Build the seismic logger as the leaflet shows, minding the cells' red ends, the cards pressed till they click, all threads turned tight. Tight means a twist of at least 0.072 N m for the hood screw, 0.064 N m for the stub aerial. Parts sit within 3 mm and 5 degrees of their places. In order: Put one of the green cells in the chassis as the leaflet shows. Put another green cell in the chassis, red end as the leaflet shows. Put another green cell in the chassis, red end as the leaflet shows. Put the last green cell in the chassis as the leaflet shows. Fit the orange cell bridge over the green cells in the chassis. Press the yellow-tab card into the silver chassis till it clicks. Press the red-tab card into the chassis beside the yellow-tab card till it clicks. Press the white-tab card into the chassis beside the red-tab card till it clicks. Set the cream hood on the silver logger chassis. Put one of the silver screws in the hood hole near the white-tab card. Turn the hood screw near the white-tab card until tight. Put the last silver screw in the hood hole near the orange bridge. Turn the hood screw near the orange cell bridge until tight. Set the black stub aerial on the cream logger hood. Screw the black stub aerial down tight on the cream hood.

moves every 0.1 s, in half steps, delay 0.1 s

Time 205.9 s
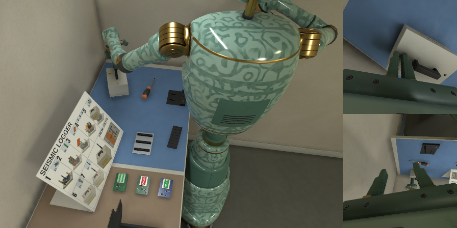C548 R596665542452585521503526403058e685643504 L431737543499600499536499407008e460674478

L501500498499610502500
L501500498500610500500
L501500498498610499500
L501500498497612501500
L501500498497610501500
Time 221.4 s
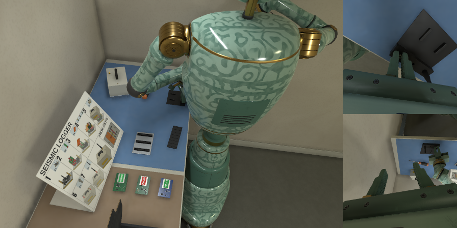C548 R596665542452585521503526403058e685643504 L532753499501600500470500595008e473690457

L496406500499496502500
L478412502499478502500
L456430505500456500500
L432456508498430499500e454472484
L412478510497410501500e449466469
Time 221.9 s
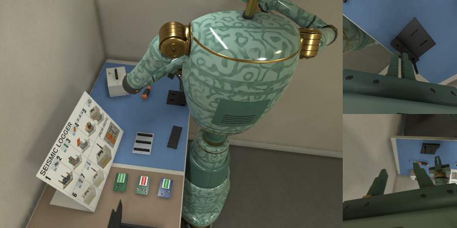C548 R596665542452585521503526403058e685643504 L527732500501600501454499589008e467686459

L404486513497402501500e443460462
L404488513500400500500e445454463
L405488511500402500500e449452465
L404488513500402500500e454450468
L405488514498402499500e459450470
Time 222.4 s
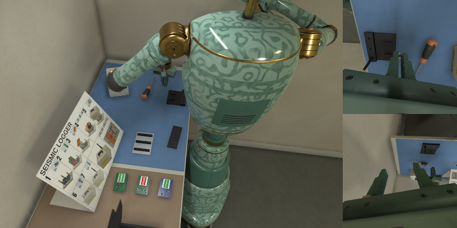C548 R596665542452585521503526403058e685643504 L502728503501600500402501519008e452675449

L405488514500402500500e464452473
L405488511500402500500e471454475
L405488511500402500500e475456479
L405488514500402500500e477458483
L405488514500402500500e483466486
